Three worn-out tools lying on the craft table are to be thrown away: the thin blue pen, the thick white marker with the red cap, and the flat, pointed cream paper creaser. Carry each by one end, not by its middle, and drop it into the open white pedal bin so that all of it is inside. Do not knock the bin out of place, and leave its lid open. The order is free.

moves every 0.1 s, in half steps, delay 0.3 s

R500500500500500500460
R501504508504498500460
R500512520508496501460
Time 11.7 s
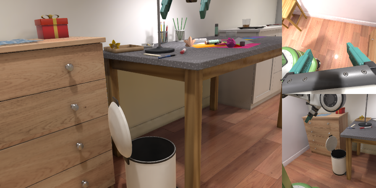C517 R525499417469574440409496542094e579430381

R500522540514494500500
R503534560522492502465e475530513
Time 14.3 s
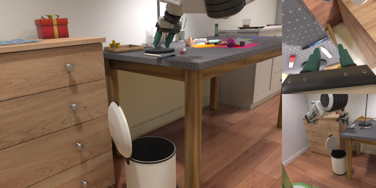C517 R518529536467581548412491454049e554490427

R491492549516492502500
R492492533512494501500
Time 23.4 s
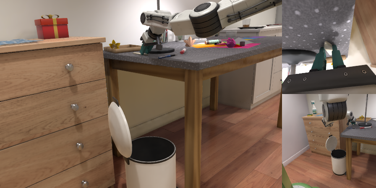C517 R499541574462571559416500446020e553502462

R502452500
R500464500
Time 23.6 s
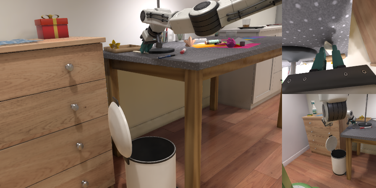C517 R499537574461571559416499446020e551499462

R500480500
hold
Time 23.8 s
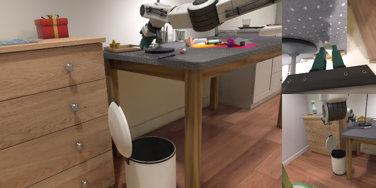C517 R499531574461571559416500446020e551496462

hold
hold
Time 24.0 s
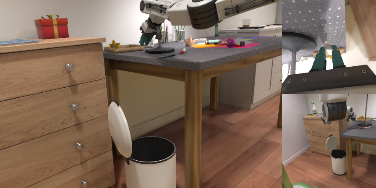C517 R499528574461571559416500446020e550495462

R494496487
R486494467498498498500
R475492440498496498500
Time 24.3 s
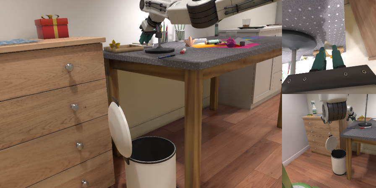C517 R499527574462571559416500446020e550495462

R469496421498494498500
R469506403496494498500e498508426
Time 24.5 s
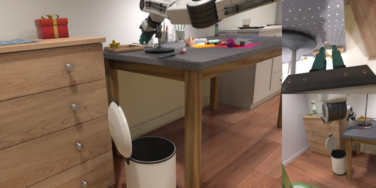C517 R498527572461571559416500446020e550495459

R472516394496496498500e503510417
R478530390496496496500e511522414
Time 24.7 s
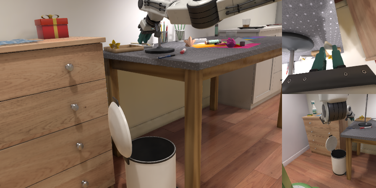C517 R495526565461572558417500444020e550496453

R484544393498496496500e519534417
R495560402498496498500e526542423
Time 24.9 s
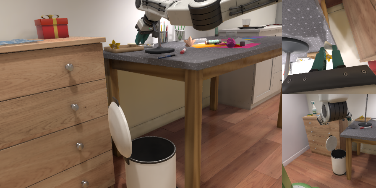C517 R492527554460573556418499443020e550497444

R502568409498496498500
R507580417
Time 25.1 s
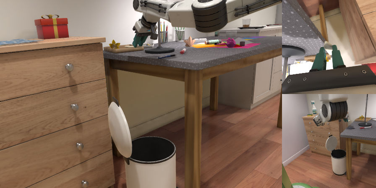C517 R490531543460574555419500441020e552501436

R509586422498498498500
R515592432e543550453
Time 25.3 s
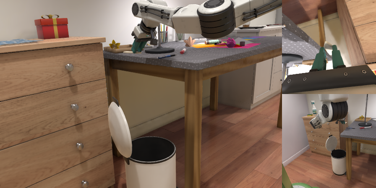C517 R490538533460574554420500440020e555506428

R517594440498500498500
R518600446498500498500
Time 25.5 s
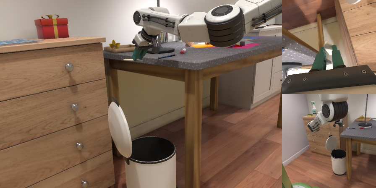C517 R491546524460575553420500440020e560512422

R521604449498500498500
R521606455498500498500e544548481
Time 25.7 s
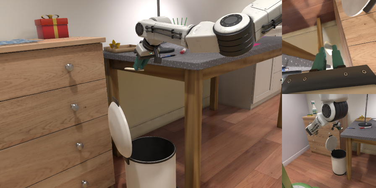C517 R493556517460575552420500439020e565517418

R522606461e541542487
R523608467498502498500
